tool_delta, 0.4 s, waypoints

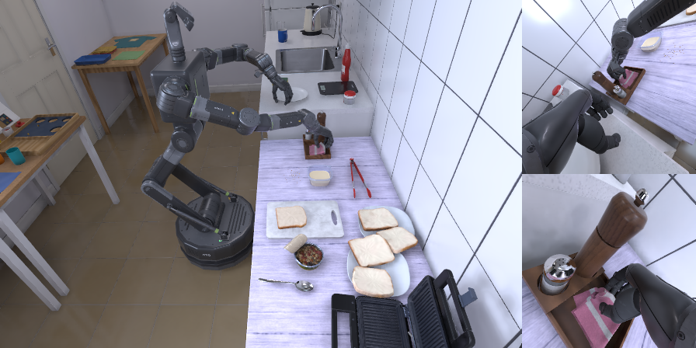R 256 920 1365, 0 100 0, 93 1 36, 21, tips 15 29 124, 21 64 125, 4 65 125, -13 65 121, -28 66 109. L 59 750 1552, 0 100 0, -86 0 51, 40, tips 15 -19 124, 21 -74 125, 4 -74 125, -12 -75 121, -28 -76 109. Base. Camera 953, -4 62 78, 100 7 0

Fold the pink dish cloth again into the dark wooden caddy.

R501498499500500500499t500500500i500500500m500500500r500500500l500500500 L500500500500500500501t500500500i500500500m500499500r500500500l500500500 B500500500
